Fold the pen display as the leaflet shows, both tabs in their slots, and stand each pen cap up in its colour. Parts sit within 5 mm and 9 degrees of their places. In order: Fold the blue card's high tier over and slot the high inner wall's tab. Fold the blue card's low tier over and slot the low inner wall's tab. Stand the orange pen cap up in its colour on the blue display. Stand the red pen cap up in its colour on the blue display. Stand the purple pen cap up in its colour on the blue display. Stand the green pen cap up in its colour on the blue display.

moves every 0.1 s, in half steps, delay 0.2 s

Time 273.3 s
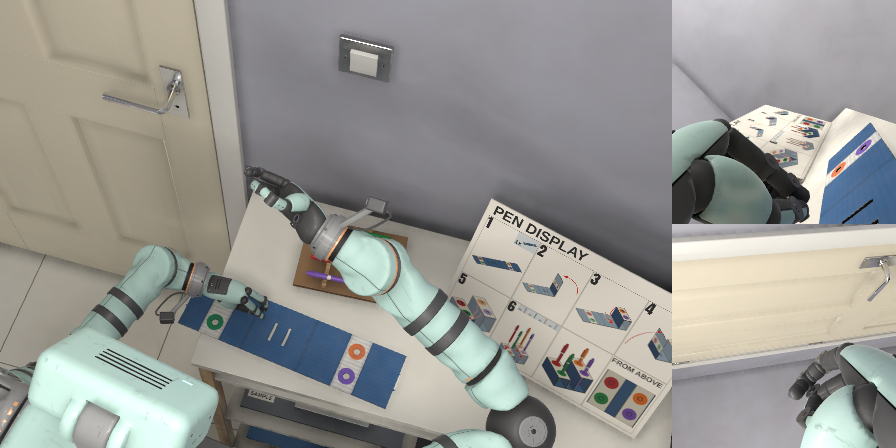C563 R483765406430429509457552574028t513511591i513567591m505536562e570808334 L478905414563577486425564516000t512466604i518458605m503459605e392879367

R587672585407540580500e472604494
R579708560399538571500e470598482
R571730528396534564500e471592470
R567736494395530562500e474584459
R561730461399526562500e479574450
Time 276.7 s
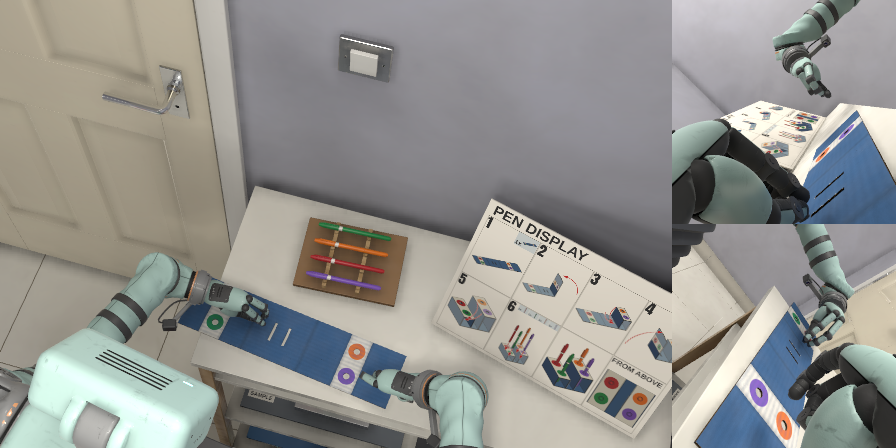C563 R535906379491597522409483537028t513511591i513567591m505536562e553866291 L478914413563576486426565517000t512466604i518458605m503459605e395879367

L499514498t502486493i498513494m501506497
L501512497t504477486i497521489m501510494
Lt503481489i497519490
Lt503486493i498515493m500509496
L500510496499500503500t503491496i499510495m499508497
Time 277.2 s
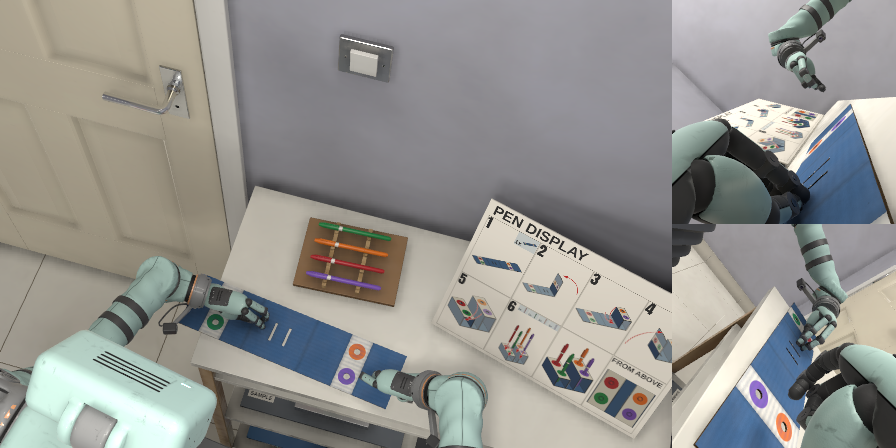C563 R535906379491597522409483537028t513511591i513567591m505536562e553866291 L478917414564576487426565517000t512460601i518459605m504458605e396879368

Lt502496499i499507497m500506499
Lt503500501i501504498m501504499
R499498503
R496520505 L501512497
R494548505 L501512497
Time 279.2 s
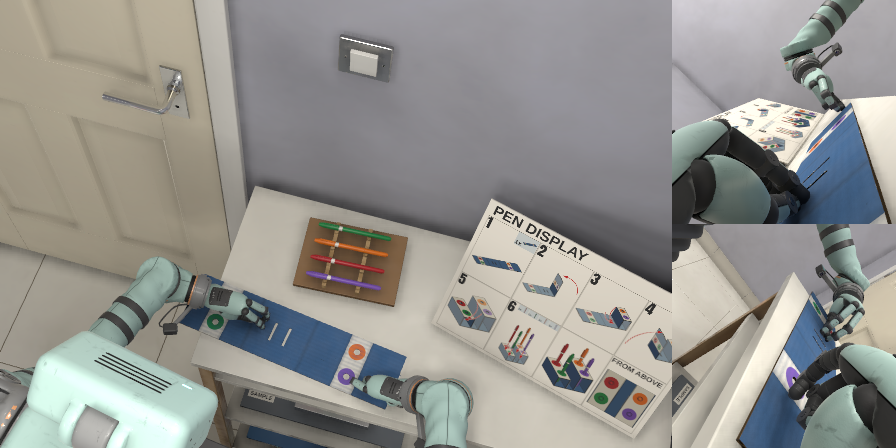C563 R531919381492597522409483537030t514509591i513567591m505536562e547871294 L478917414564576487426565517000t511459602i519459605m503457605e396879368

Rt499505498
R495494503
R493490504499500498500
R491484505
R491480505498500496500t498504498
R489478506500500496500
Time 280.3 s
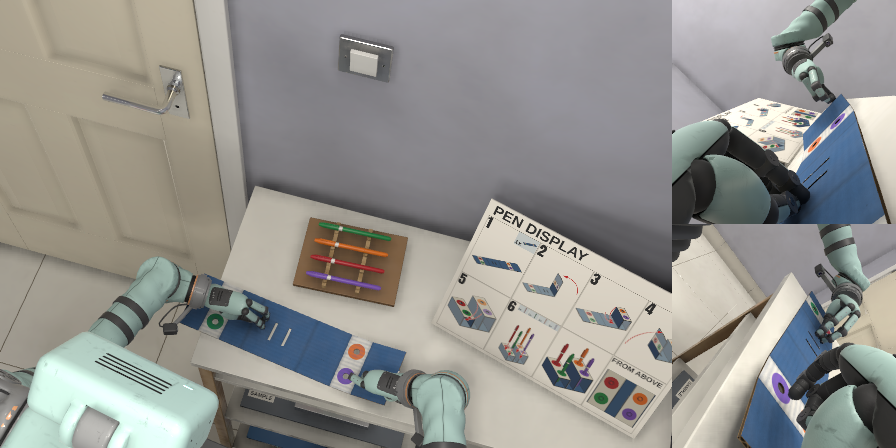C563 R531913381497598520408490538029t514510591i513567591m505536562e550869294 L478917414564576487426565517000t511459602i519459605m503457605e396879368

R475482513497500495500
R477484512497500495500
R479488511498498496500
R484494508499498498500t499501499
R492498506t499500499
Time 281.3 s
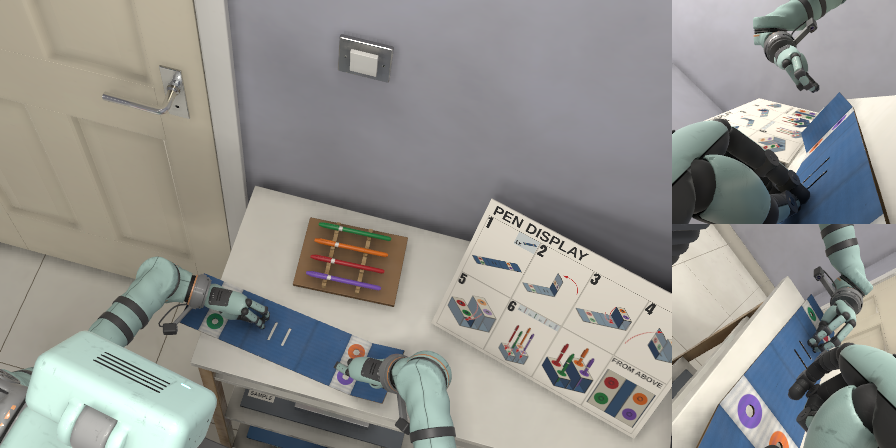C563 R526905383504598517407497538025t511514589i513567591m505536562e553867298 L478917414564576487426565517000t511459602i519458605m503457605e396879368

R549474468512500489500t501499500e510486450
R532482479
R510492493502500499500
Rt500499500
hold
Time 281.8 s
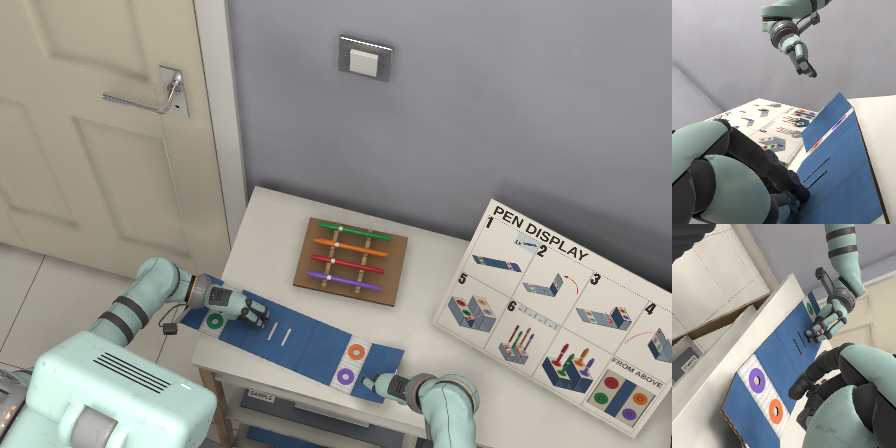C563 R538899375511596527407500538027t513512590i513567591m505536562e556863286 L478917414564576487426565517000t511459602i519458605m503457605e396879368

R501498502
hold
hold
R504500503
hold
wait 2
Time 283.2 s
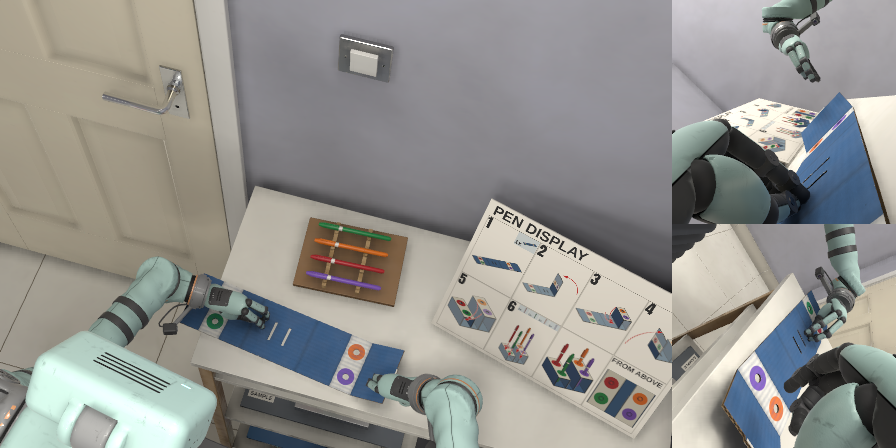C563 R538899376511596527407500538046t514503601i514581603m504542586e557863286 L478917414564576487426565517000t511459602i519458605m503457605e396879368

Rt499497499m500512500
Lt502502500i499505498
Lt502501500
Lt502501501
hold
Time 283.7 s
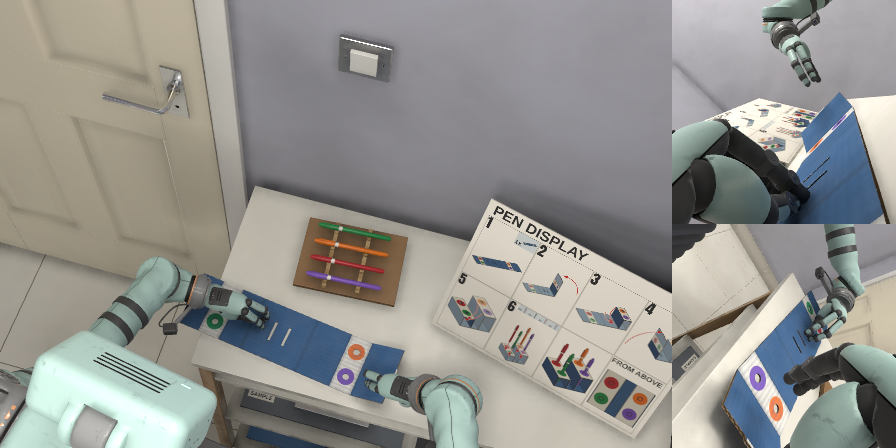C563 R538899376511596527407500538081t513490603i517589604m503589605e557863286 L478917414564576487426565517000t511459602i519459605m503457605e396879368

R498500501501500502500t500508502i500494501m500498500
R500504500506500512500t500514502i500488501m500492500
R502508499513502525500t500516501i500486501m500488500 Li498506498
R502510499513502529500t500512500i500488500m500488500
R504510498515502528500t500510500i500488500m500488500
R503510496516502530500t500511500i500489500m500488500
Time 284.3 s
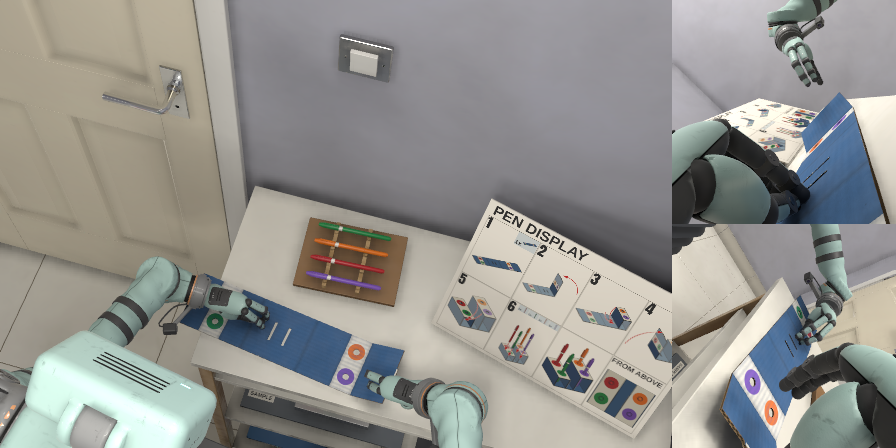C563 R538900376501595532408489538067t513501605i517578605m504582605e554864284 L478917414564576487426565517000t511458602i519458605m503457605e396879368

R501510497516502530500t500513500i500488500m500488500
R500512500514502531500t500512500i500488500m500488500
R500512500513502529500t500509500i500494500m500488500
R502512499515502528500t500503500i500496500m500494500
R502512499516500530500m500499500
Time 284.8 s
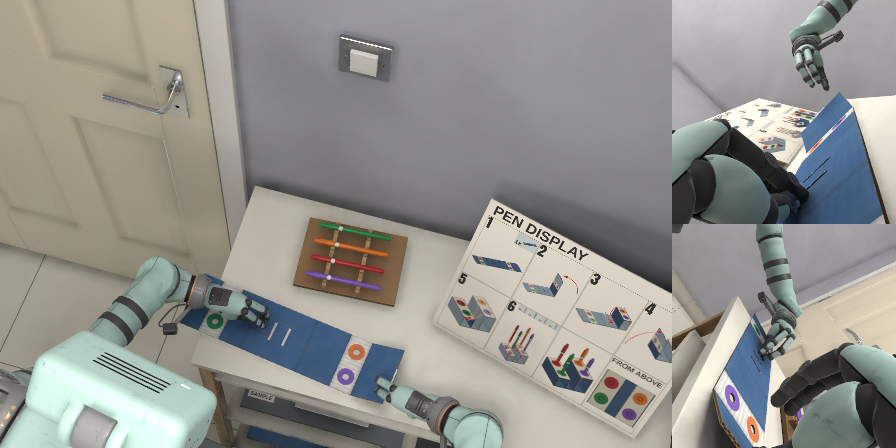C563 R538903375478587544416460536035t513516605i517562606m504566606e547869282 L478917414564576487426565517000t511458602i518458605m503457605e396879368

R500512500515500528500t500506498i500494499m500498499
R499514498512502528500t500502500i500499500m500498500
R496524500507502517500t500505499i500497499m500497499
R493532504t500499500i500502500m500499500
R491530505
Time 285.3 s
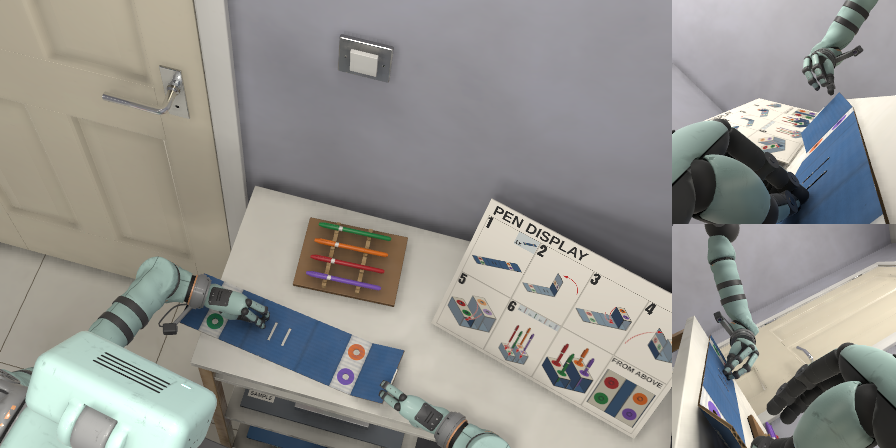C563 R537906375456570556431433529019t513524604i517554605m504557605e542874285 L478917414564576487426565517000t511459602i518458605m503457605e396879368

R491522505
R488514506
R484506508
R482502509500500500500
R481500508
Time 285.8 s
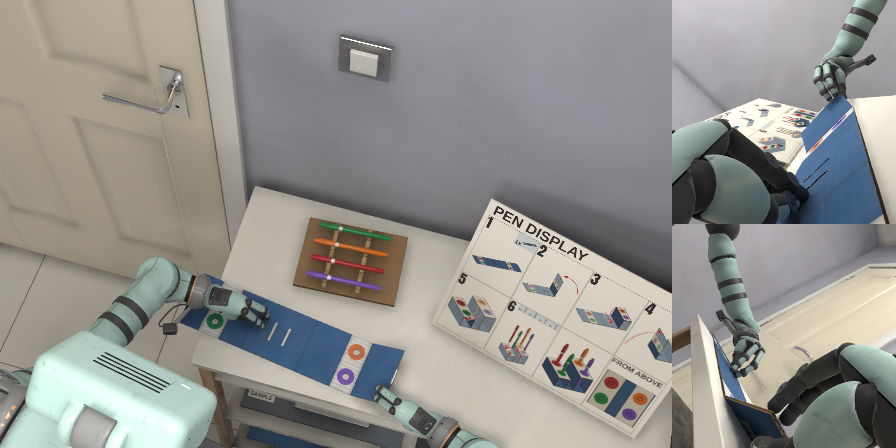C563 R535913376453566558435429528019t513524604i517555605m504556605e539876288 L478917414564576487426565517000t511458602i518458605m503457605e396879368

R488498504
hold
R501498502
hold
Rt500501500i500498500m500498500
Rt500503500i500496500m500495500
hold
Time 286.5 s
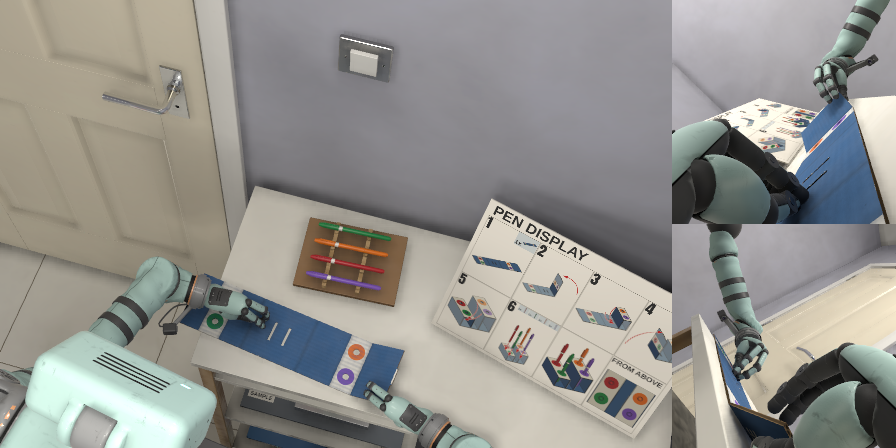C563 R531914378453566558435429528019t513524604i517555605m504556605e537877289 L478917414564576487426565517000t511458602i518458605m503457605e396879368

Rt500503500i500496500m500495500
Rt500503500i500496500m500495500
Ri500496500m500495500
Rt500503500i500496500m500495500
Rt500503500i500495500m500495500
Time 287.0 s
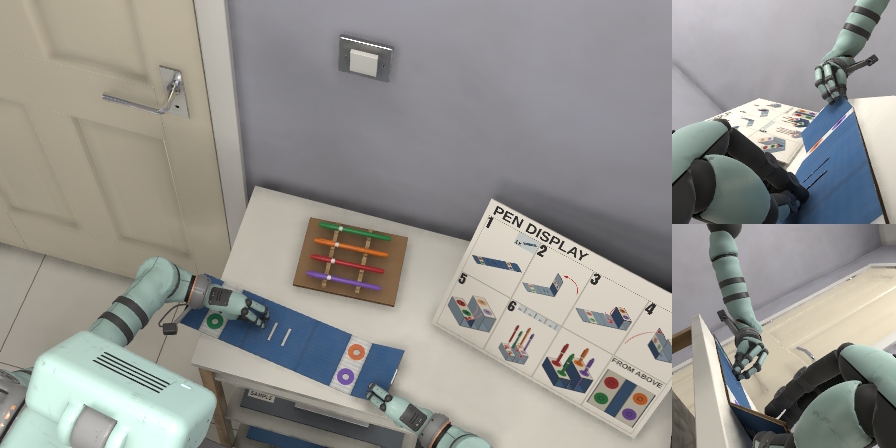C563 R531914378453566558435429528009t513528604i517550605m504549605e537877289 L478917414564576487426565517000t511458602i518458605m503457605e396879368

Ri500495500m500495500
Rt500503501i500495500
Rt500504499i500497499m500499499
Rt501514495i500492496m500496497
Rt503523489i499486492m500493495
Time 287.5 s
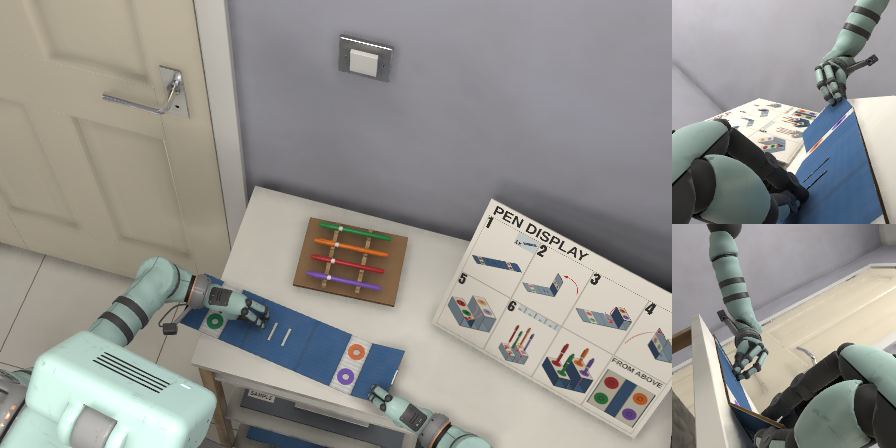C563 R531914378453566558435429528002t513529605i517545606m504543606e537877289 L478917414564576487426565517000t511458602i518458605m503457605e396879368

Rt503524488i499484491m501492495
Ri498483492m501491496
hold
Rm500490495
Rt502523489
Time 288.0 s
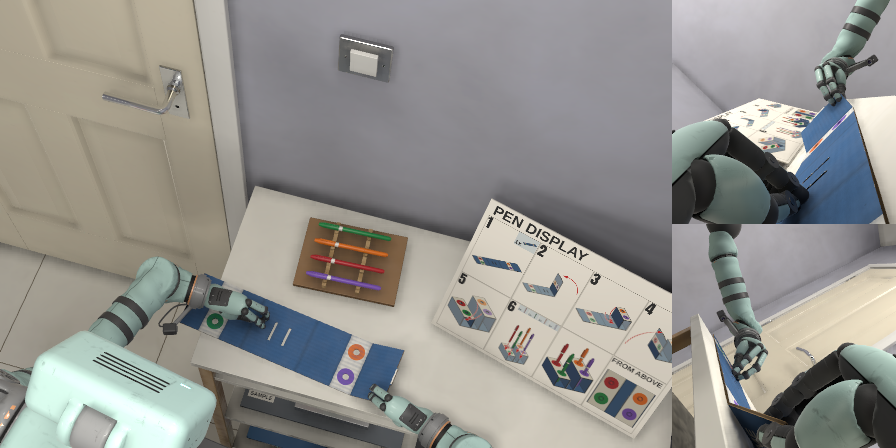C563 R531914378452566558435429527000t513533604i518544605m504543605e537877289 L478917414564576487426565517000t511458602i518458605m503457605e396879368

hold
R500496500498500496500
R493480504492500480500
R484464508486502460500
R478458509486504451500
R476460510489504449500
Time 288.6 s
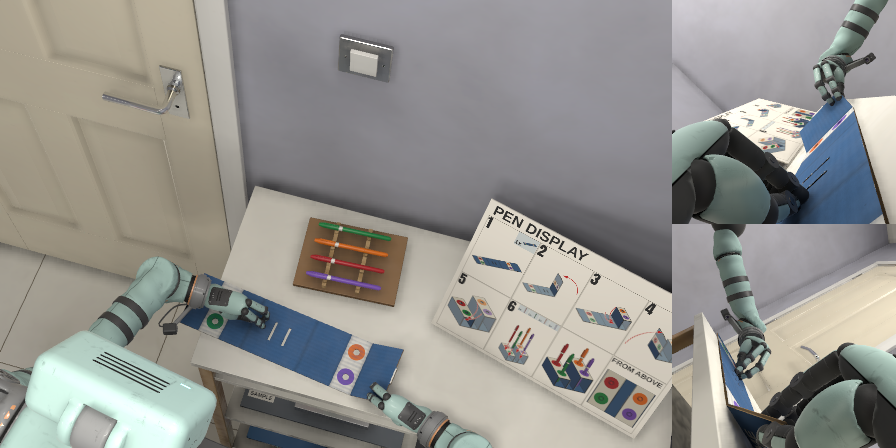C563 R531912378457571556430434529000t513532604i518543605m503542605e537876287 L478917414564576487426565517000t511458602i518458605m503457605e396879368

R472468510490504451500e511492487
R468472512493504452500e505498502
R466474513495502451500e504500512
R464478514496502450500e497504524
R463486515496500450500e487512532
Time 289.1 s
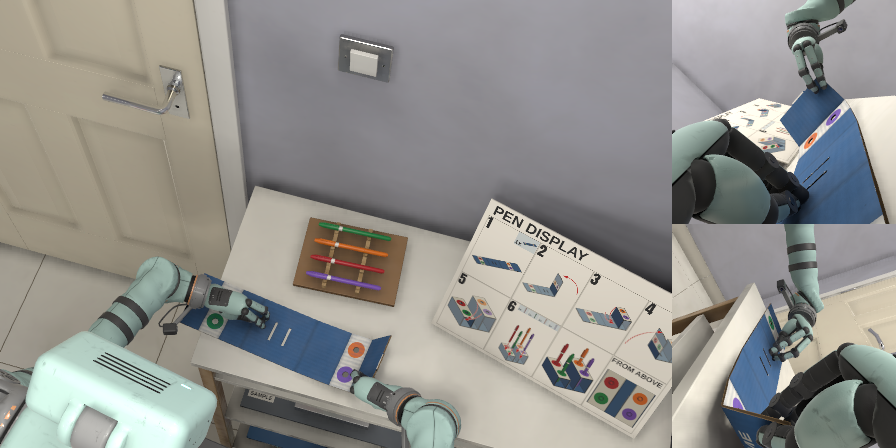C563 R525903380497588548410477537000t513532604i518543605m503542605e541874282 L478917414564576487426565517000t511458602i518458605m503457605e396879368

R463492515496498450500e478516541
R464498514495498448500
R464506514495496448500
R466512513496494450500
R470518511496492450500
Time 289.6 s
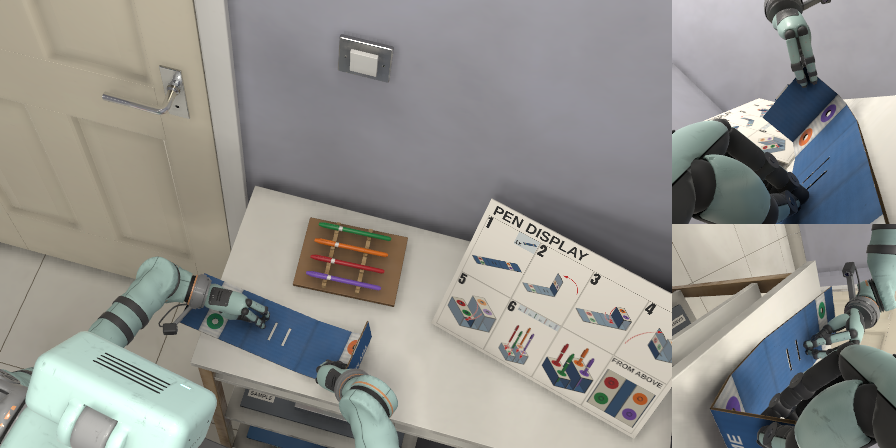C563 R516900384539580545410523537000t513532604i518542605m503542605e538877290 L478917414564576487426565517000t511458602i518458605m503457605e396879368

R473524509494490449500
R479528507494488449500
R484536504495486451500
R487540505495484451500i498487493m502489493
R486534503496482453500
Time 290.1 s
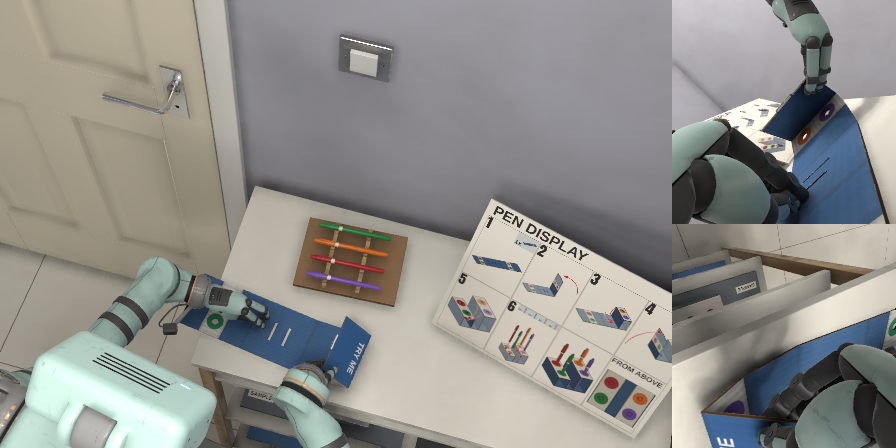C563 R510903386567558546427561531000t512532604i518541604m502544606e529880300 L478917414564576487426565517000t511458602i518458605m503457605e396879368

R484520504495478455500
R482498505496470457500t505525488i498489494m503488492
R480476506497466461500
R478468505496466462500
R475470509493466461500m499489494
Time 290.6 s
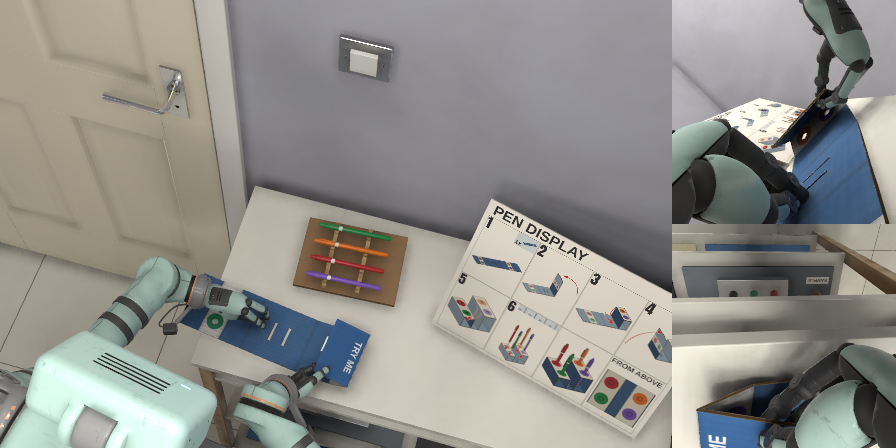C563 R507909387578526557457588519000t511531604i518540604m501544606e528880306 L478917414564576487426565517000t511458602i518458605m503457605e396879368

R470474511488468459500
R465476511485470458500m498491496
R464482514482472457500
R466490513481474456500
R468496512480474458500t504525487i496488493m497491494
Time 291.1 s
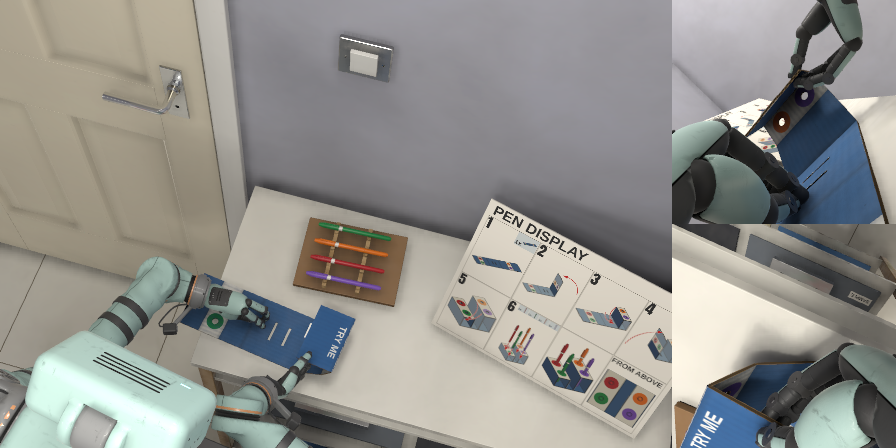C563 R499900390562503579489599504000t513531604i520540604m507542605e528878313 L478917414564576487426565517000t511458602i518458605m503457605e396879368

R472502510479476459500
R476508510476476458500
R476512510474476459500
R480514508475480461500
R481514508473480462500t505526487i497489494m501490494
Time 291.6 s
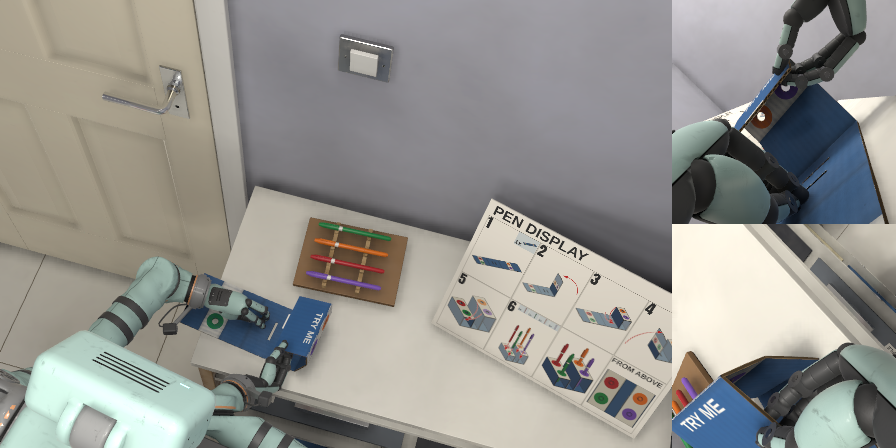C563 R490898394541498591531594488000t513531604i519541604m503542605e523877321 L478917414564576487426565517000t511458602i518458605m503457605e396879368

R487514505472480460500
R493514504472482460500
R496514502472486460500i497488494m498492495
R498512501472486458500
R498514501472488458500
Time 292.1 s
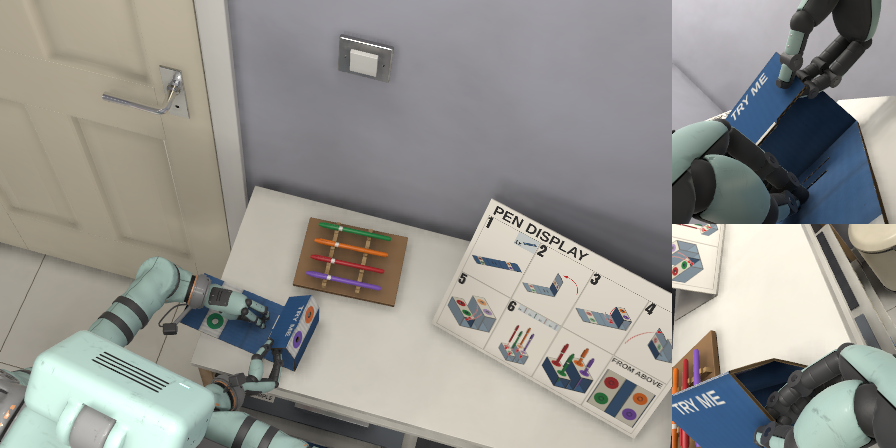C563 R484903396523511597570567476000t515531604i520541604m507542605e518876327 L478917414564576487426565517000t511458602i518458605m503457605e396879368

R500516500472490458500i500490495m497491495e485496515
R500518500471490461500
R502520499469492462500
R513522495464496467500
R523526492463498472500
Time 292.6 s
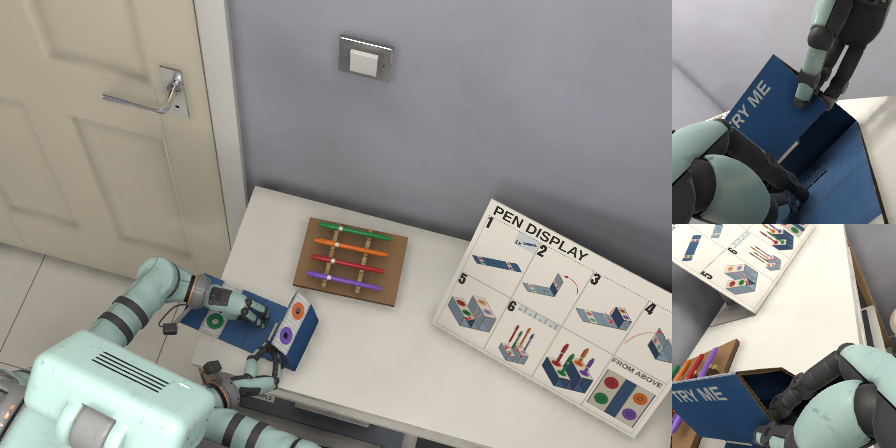C563 R483908397520529593592526472000t515531604i518541604m503542605e513875330 L477917414564576487426565517000t511458602i518458606m503456605e396879368

R517518493476498485500i497489495m503490494
hold
hold
Rt500525487i497487493
hold
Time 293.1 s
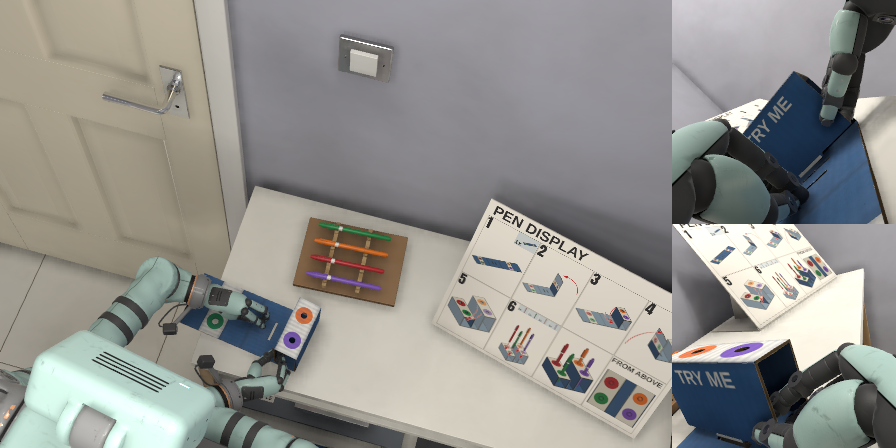C563 R486913395525546585596499472000t517532604i520542605m502540604e512876330 L477917414564576487426565517000t511458602i518458606m503456605e396879368

hold
Rt499524488i499487494
hold
Rt497524488i499486493
Ri497484492
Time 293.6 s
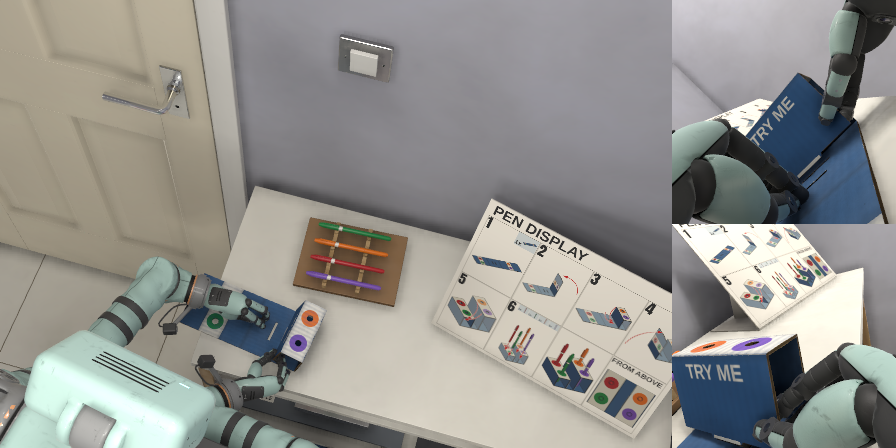C563 R486913395525546585596499472000t517533603i517543605m502539604e512876330 L477917414564576487426565517000t511458602i518458606m503456605e396879368

hold
R501498502497500495500
R501500502495500487500
R501502502493500483500t496524488
R501502502491500482500
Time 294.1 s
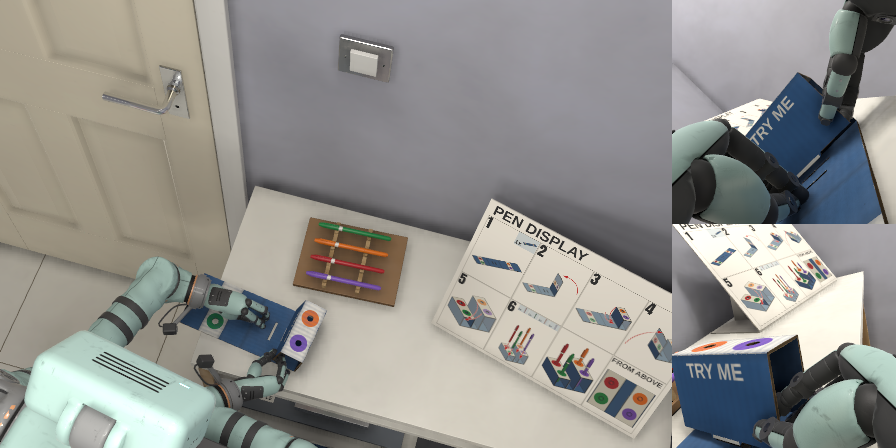C563 R486913395527546585596496472000t517533603i518543605m502539603e511876330 L477917414564576487426565517000t511458602i518458606m503456605e396879368

R503500501491500482500
R501500502492500481500t495523488e479504491
R501502502494500485500
R500500500496500493500
hold
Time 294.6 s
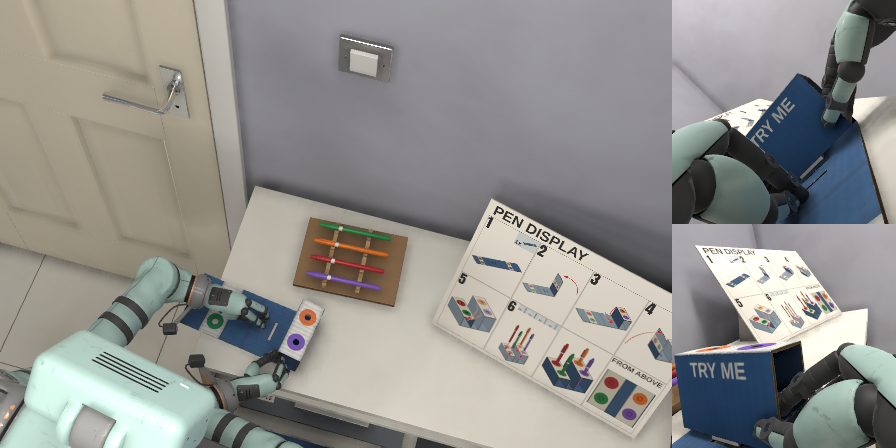C563 R486914395536546581593477472000t517533603i518544605m502539603e506876329 L477917414564576487426565517000t511458602i518458606m503456605e396879368

R503500501t494523488
hold
R503498501498500496500
R501498502495500491500t493523488
R500498500494498488500
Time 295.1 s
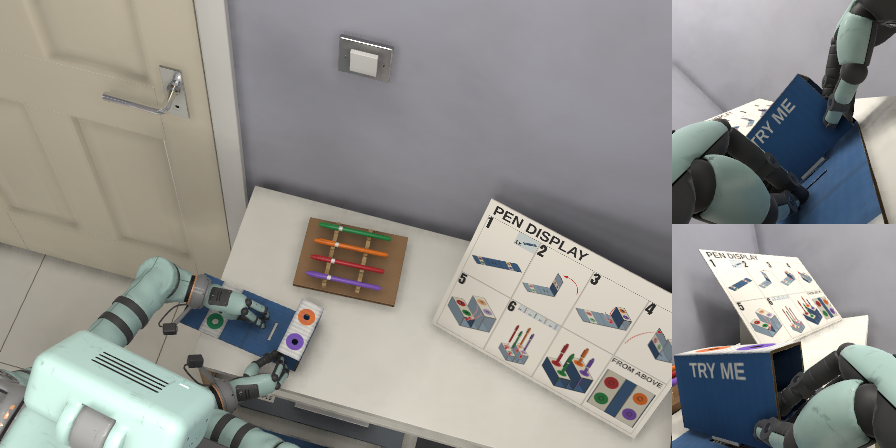C563 R486914395537546581593475472000t517533603i518544605m502539603e505877329 L477917414564576487426565517000t511458602i518458606m503456605e396879368

R500500500494498488500
R501500502494500489500
R500498500t492523488i498483491
hold
hold
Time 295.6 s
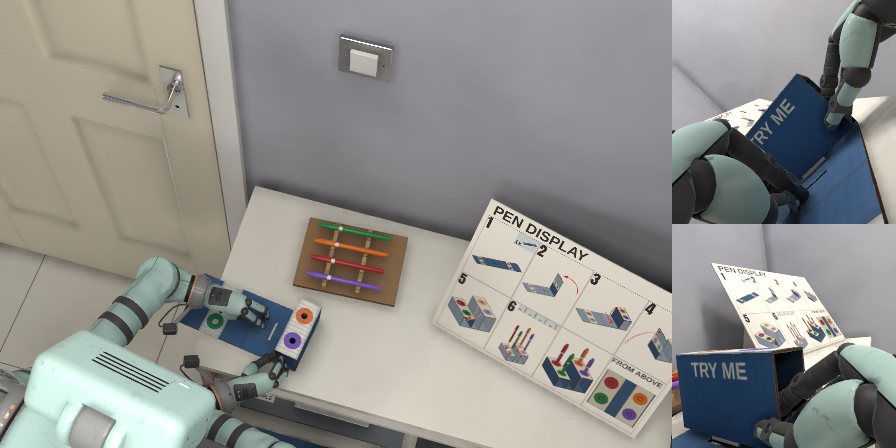C563 R486914395541546579590464474000t516534603i518544605m502539603e502876330 L477918414564576487426565517000t511458602i518458606m503456605e396879368

hold
hold
Rt491523487m502494496
R502500499
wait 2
R500498500501500502500
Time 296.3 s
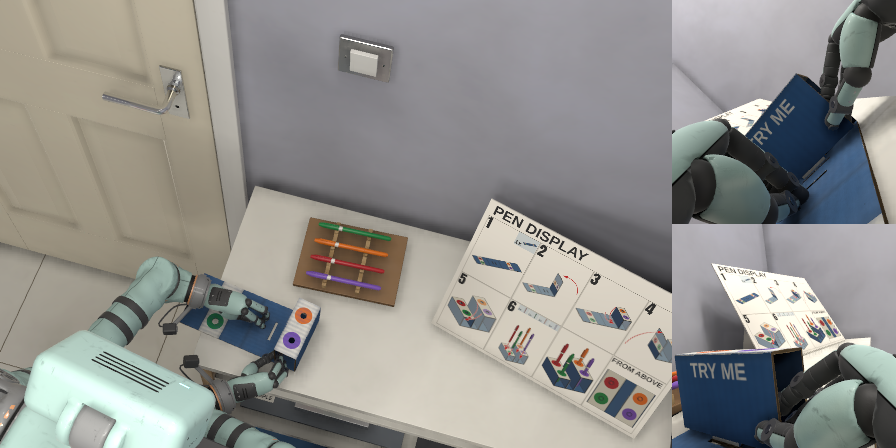C563 R486914395541546579590464474000t516533603i518544605m502539603e502876329 L477918414564576487426565517000t511458602i518458606m503456605e396879368

R497498499500500504500
R497500499500500504500
hold
R500500500
R502502499
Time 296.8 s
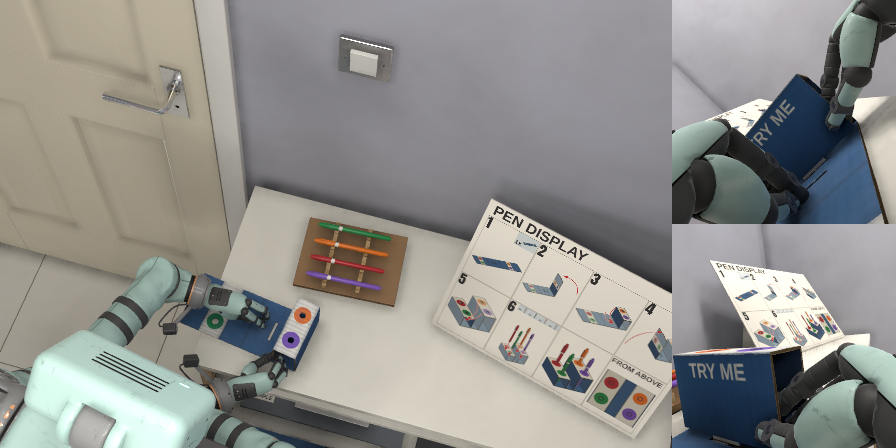C563 R486914396540546579590466474000t515533603i518544605m502539604e502876330 L477918414564576487426565517000t511458602i518458606m503456605e396879368

R502504499
R502504499
hold
hold
R504502498502500504500t497517493i499486494m502494497
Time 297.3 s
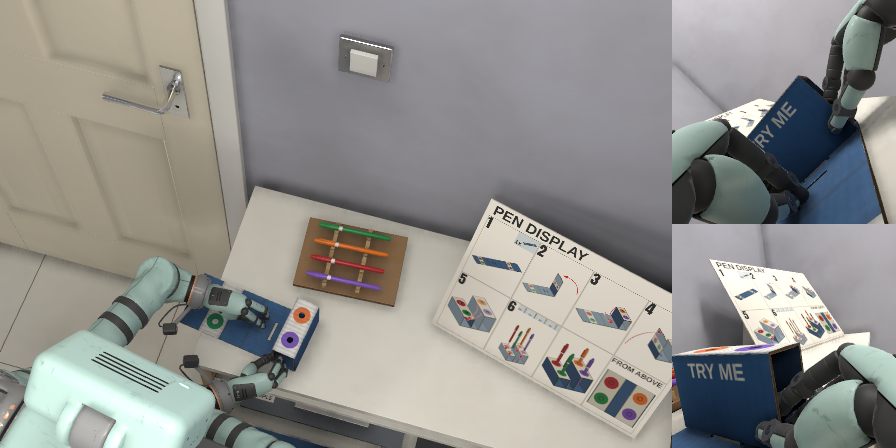C563 R486915396540546579590466474000t515533603i518544605m502539604e502876330 L477918414564576487426565517000t511458602i518458606m503456605e396879368

R505502497502500508500t497506498i499495498m501498499
R503500494506500515500t500499500i501501500m499500500
R503500489509500522500t499499500m499501500 L503512496
R500498482509500525500t499499499i501503500m499502499 L503508496
R495494473509500527500t499499499i501503500m500503499 L501502497e491498505
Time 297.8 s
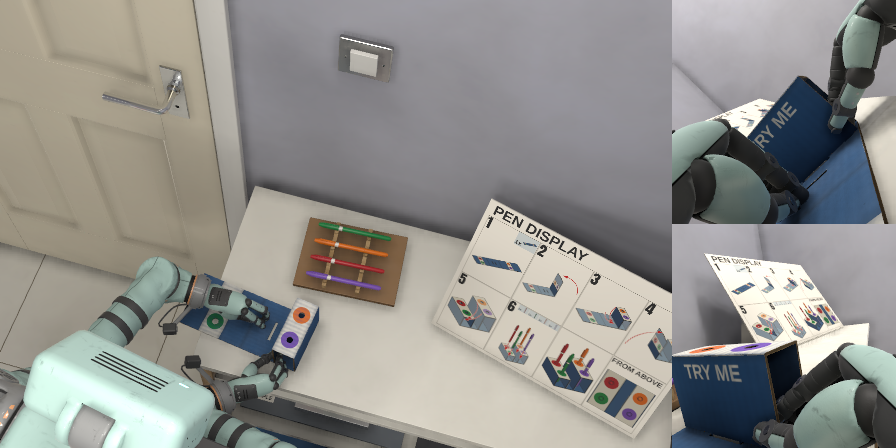C563 R486915395537546580592473473000t516532604i516544605m502540604e504877329 L477918414564576487426565517000t511458602i518458606m503456605e396879368

R493484465510500524500t499497499i501507500m499507500 L501490497e481498510
R494472458509500522500t498496500m500510501 L501476497e474496511
R497444459511504530500t498497501e518518439 L496468497t503499499i499505498m501503498e475496509
R503422467514506540500t498499501m502505501e515516434 L489466501t503497499i499505498
R510428481517510554500m502502501e522508455 L485468501501500502500t503496498i499506497m501503498
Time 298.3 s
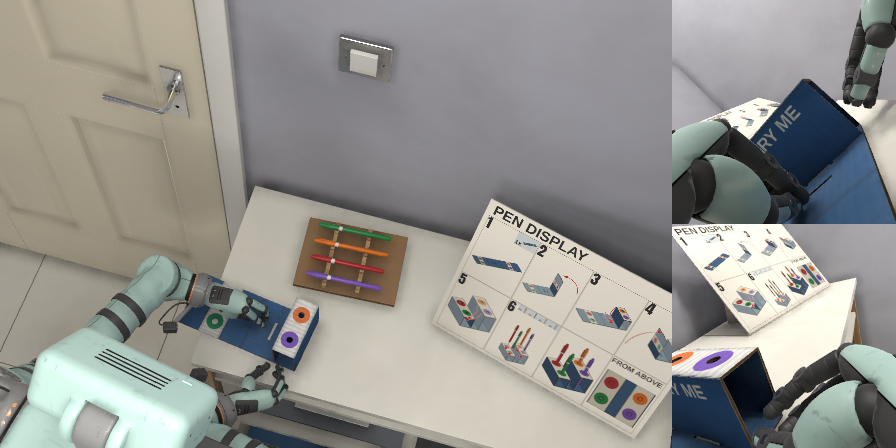C563 R484912388526547585596498472009t515527603i518550605m501547604e510880321 L478915414563577487425564517000t511461603i518459605m503458605e393879369

R512444496519512567500 L485472501502500504500t503495498
R511456503519514571500 L479480504505502506500t503494498i500507497m500504498
R509464504517516572500 L474486502507504510500t503493498i500508497m500505498
R506476503513518572500 L470492500506504512500t503500501i500503499m500502499
R504488503508522572500 L469496501509504513500t502503501i499501500
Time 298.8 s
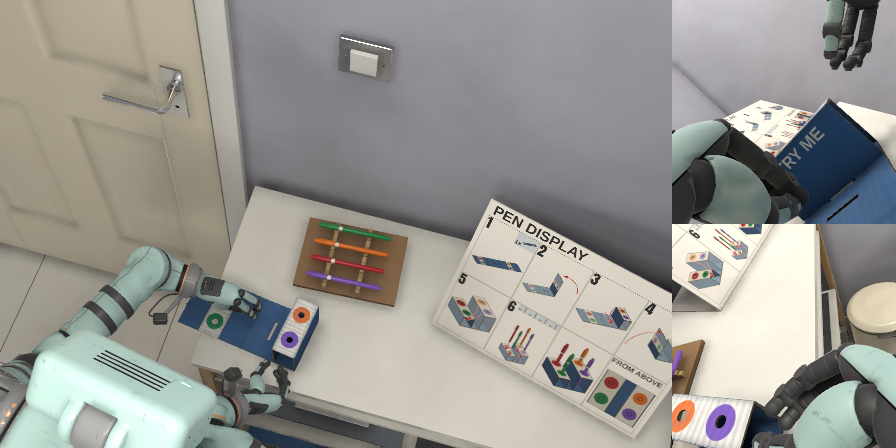C563 R485896384510544589582547468013t513526604i518552605m503552605e516882309 L474908414561578488424562518000t511461602i517459605m504458605e386878370

R500492504503526571500 L469496501509502513500i499500500m500501499
R500494504500526565500e502502486 L473498500506502512500t501502500i500501500
R501496502501516540500 L484498499504502507500m500501500
L496498500
Lt501502500
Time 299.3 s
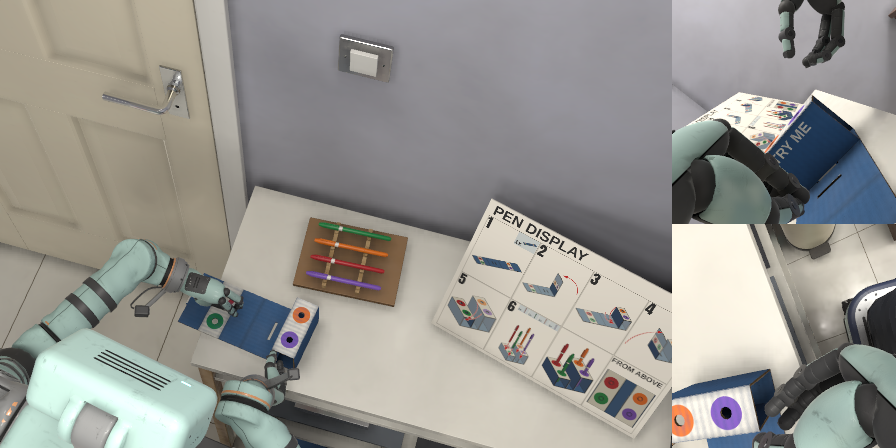C563 R486891386502539592518590461013t513526604i518552605m503552605e519883303 L465907416550586493417550525000t511462603i518459605m503458605e378876372

R499498498
hold
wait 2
R498496496 L501498497
hold
hold
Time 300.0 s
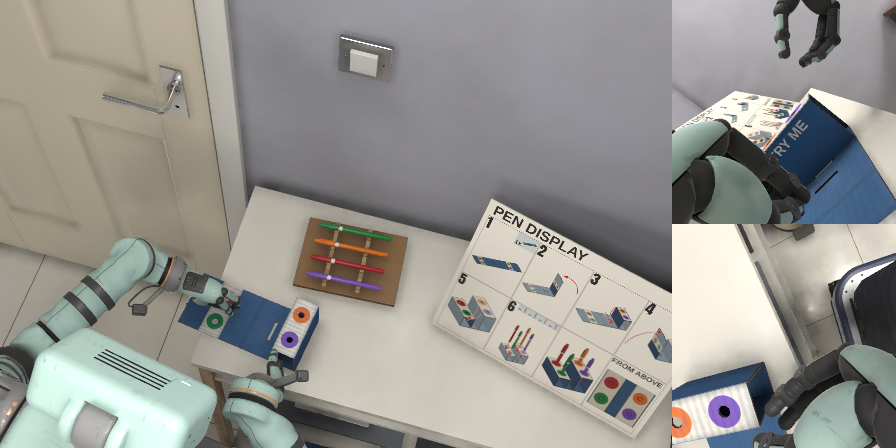C563 R486891386501539592512591461013t513526604i518552605m503552605e519883303 L464907416549587493417549525000t511463602i519459605m503459606e378876372

hold
Lt500503501i501498501
Lt500512503i502487503m501505493
Lt499525504i501470503m501510479
Lt499538502i496458499m501506465
Lt500538498i495465496m501500468
hold
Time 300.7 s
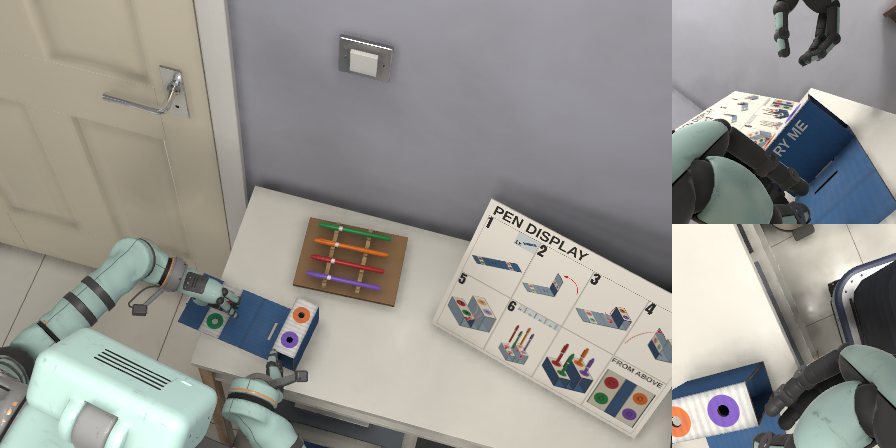C563 R486891386501539592512591461013t513526604i518552605m503552605e519883303 L464908416549587493417549525005t511473605i520447608m504464598e378876372

Lt501514497i496489496
Lm500499497
Li498495498m500499497
Lt501501500
Lt501500500
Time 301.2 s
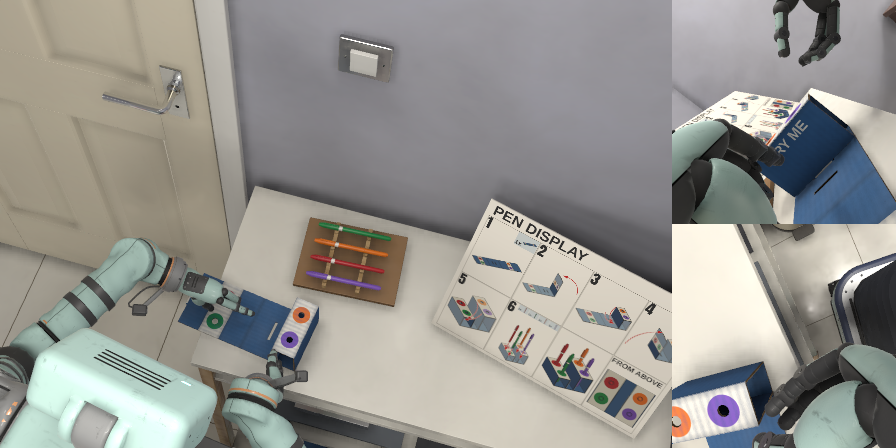C563 R486891386501539592512591461013t513526604i518552605m503552605e519883303 L464908416549587493417549525059t511510603i514414605m505464565e378876372

hold
R500498500499504507500t500502500i500498500m500497500 L496496497t501491502i500504501
R500496504495516534500t500504500i500497500m500495500e501500502 L486490498505502504500t501489498i500509496
R500492509491528557500i500496500e505498504 L472484499509504509500t500486493i499512491
R502490512489534565500t500504500i500496500m500495500e513496511 L469488501510504511500t500487488i500509489
R501490515485538566500t500504500i500496500m500495500e506498512 L469496501509502513500t500489488i500508488
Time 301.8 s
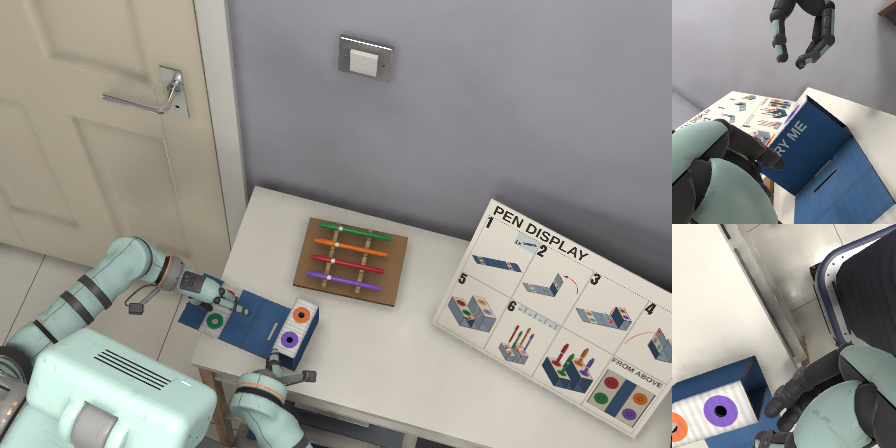C563 R486891387502542591493591458008t513529604i518550605m503549605e519883303 L462906416547588495416546527047t513502603i513422605m505463563e376875372

R502490517480540565500i500496500m500495500e512494519 L470498502509502513500t500498499i500501500m500500499
R501490520478538561500t499504500i500496500m500496500e513492520 L471496501508504511500t500495500i501505499m500500498
R504490521474538559500t499504500i500496500e523490522 L470498500509504513500t500499498i500500499m500500499
R505490522472538560500e520490521 L469498501507502514500t500497497i500503497
R508492523470538559500t500503499i499498499m500498499e505496518 L471496501506502512500t500495498i500505498m500500498
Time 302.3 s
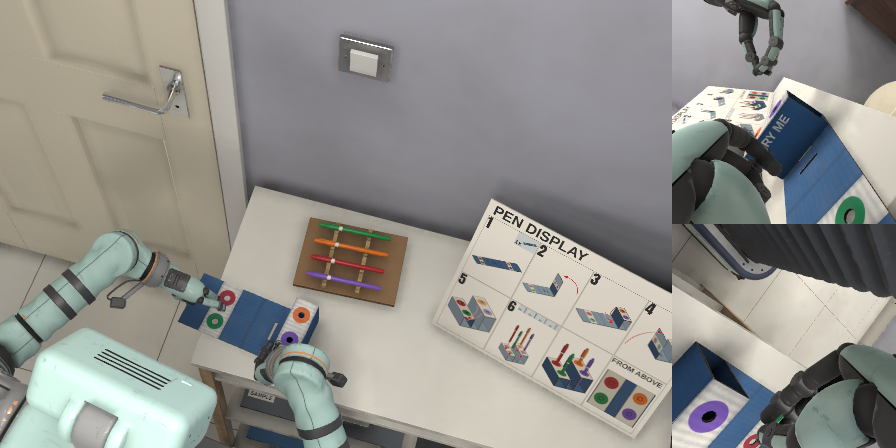C563 R486890392503560580429558460000t513534604i518544605m503542605e521882307 L453906417536593502412534534030t513490595i513432595m505463562e369873373

R508494523467538558500t501509497i499494498m500497499e495498516 L471496501508504511500t500501499i500498499m500500501
R509494525466536556500t501507497i499495498e513492516 L473498500508504511500t500498499i500502498m500500501
R511494526466536556500t501503499i500497499m500499499e518490513 L478502498506502511500t500502499i500498499
R516496526466536556500e503498510 L487508498504502507500
R516496526467536558500 L495514498
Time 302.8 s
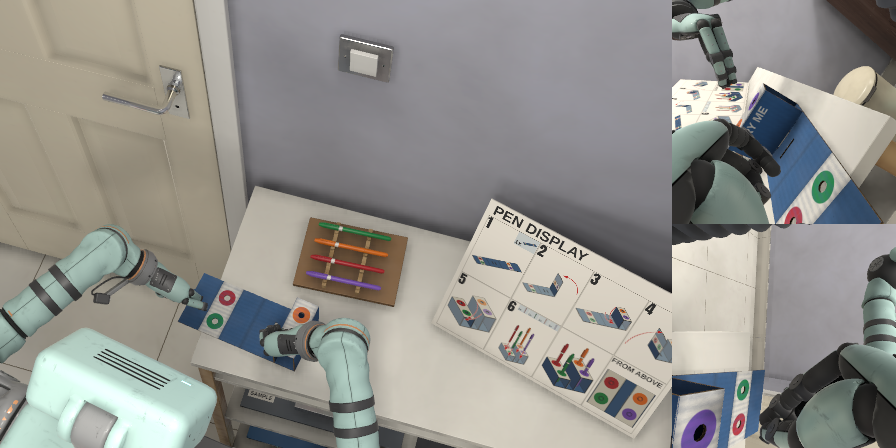C563 R487889397491579561402504481000t512536604i518543605m503541605e525880312 L445906418526596508410521538027t513488591i513433592m505464562e363870374

R516496526465534559500e506496503 L499514498501500502500
R517498525465534559500e510496502 L503512496
R521506523466534556500 L503512496
R519516519471530552500e495504494 L503510496
R510532511483520532500e501502493 L501508497
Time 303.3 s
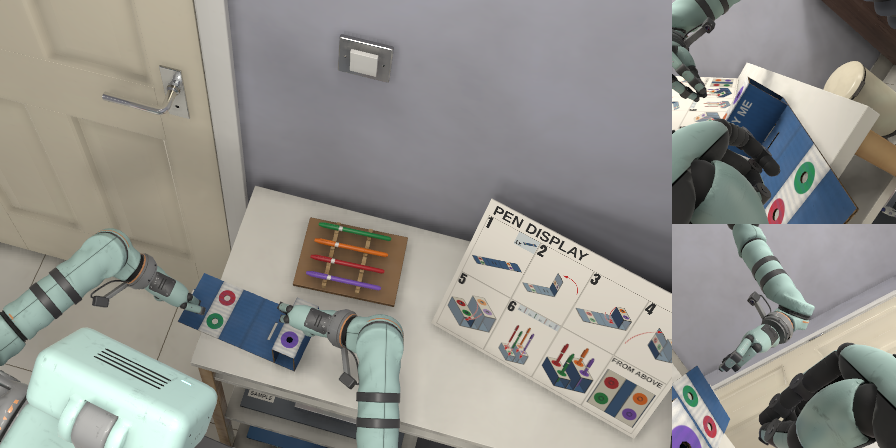C563 R491889405461583540416450522000t512535604i518543605m503541605e526879314 L443910418523597509409517539028t513489591i513433592m505463562e363870373

R503542501494508510500 L501506497
R501528497 L501502497
R501506497500500500500
hold
hold
